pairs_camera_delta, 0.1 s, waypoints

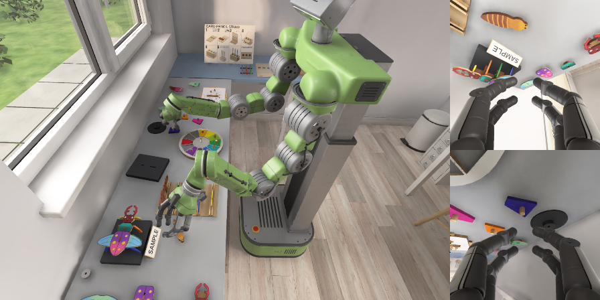R -300 -169 1244, -31 15 94, -89 31 -34, 24, tips 18 -20 146, 18 20 147, -18 20 147, -18 -20 147. L -183 246 725, -52 82 25, 61 56 -56, 25, tips 18 21 146, 18 -21 147, -18 -20 147, -18 20 147. Base. Camera 840, 2 -72 -70

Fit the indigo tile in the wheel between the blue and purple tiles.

R: position x=-1 y=+16 z=+28 rotation rx=+0.2 ry=-0.1 rz=+0.0 thumb thumb_x=+0 thumb_y=+0 thumb_z=+0 index index_x=+0 index_y=+0 index_z=+0 middle middle_x=+0 middle_y=+0 middle_z=+0 ring ring_x=+0 ring_y=+0 ring_z=+0 | L: rotation rx=+0.0 ry=+0.1 rz=+0.4 grip=+1 thumb thumb_x=+0 thumb_y=+0 thumb_z=+0 index index_x=+0 index_y=+0 index_z=+0 middle middle_x=+0 middle_y=+0 middle_z=+0 ring ring_x=+0 ring_y=+0 ring_z=+0 | base forward=+0 left=+0 turn_left=+0.0
